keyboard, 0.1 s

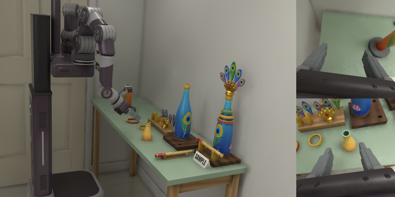R -30 514 1586, 69 63 35, 44 1 -90, 60. L -296 431 2295, 71 67 19, 27 -1 -96, 82. Base. Camera 1356, 2 25 97, 100 -7 0

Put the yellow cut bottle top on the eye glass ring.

R> d5 f2 w2
